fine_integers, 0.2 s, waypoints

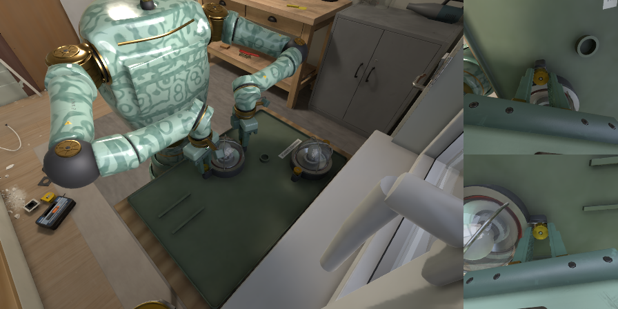R 366 -83 59, 0 0 -100, 14 -99 0, 24. L 373 97 59, 0 0 -100, 91 -42 0, 24. Base. Camera 758 -354 649, -47 47 -75, 71 70 0
36566,-8284,5913,31324,2237,6,2409,37300,9680,5881,26400,16961,6,2446,0,0,0

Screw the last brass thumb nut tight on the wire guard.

36573,-8303,5916,31333,2237,46,1303,37347,9685,5908,26406,16957,7,1256,44,-61,4
